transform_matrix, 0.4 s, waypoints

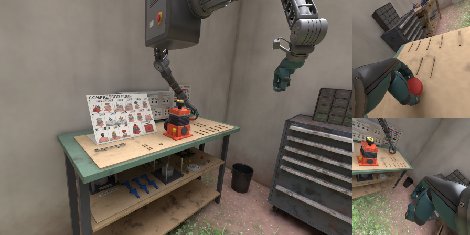R 295 -379 382, 0 1 -100, 65 76 0, 7, tips 17 31 106, 18 62 107, 7 44 74, -10 40 66. L 459 481 54, 0 0 -100, -87 49 0, 49, tips 15 -14 124, 24 -77 126, 6 -78 125, -10 -42 57. Base. Camera -367 -807 425, 45 86 -24, 89 -44 6
right matrix: -0.762 0.648 -0.002 0.295 0.647 0.762 0.007 -0.379 0.006 0.004 -1.000 0.382; gripper: 0.007; thumb: 0.017 0.031 0.106; index: 0.018 0.062 0.107; middle: 0.007 0.044 0.074; ring: -0.010 0.040 0.066
left matrix: -0.486 -0.874 0.001 0.459 -0.874 0.486 -0.004 0.481 0.003 -0.003 -1.000 0.054; gripper: 0.049; thumb: 0.015 -0.014 0.124; index: 0.024 -0.077 0.126; middle: 0.006 -0.078 0.125; ring: -0.010 -0.042 0.057
base: 0.000 0.000 0.000

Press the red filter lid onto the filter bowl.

right matrix: -0.762 0.648 -0.004 0.295 0.647 0.762 0.011 -0.379 0.010 0.005 -1.000 0.382; thumb: 0.016 0.032 0.106; middle: 0.007 0.044 0.073
left matrix: -0.489 -0.872 0.002 0.459 -0.872 0.489 -0.005 0.480 0.003 -0.004 -1.000 0.079; gripper: 0.035; thumb: 0.016 -0.035 0.121; index: 0.023 -0.067 0.124; middle: 0.006 -0.066 0.123; ring: -0.010 -0.042 0.056
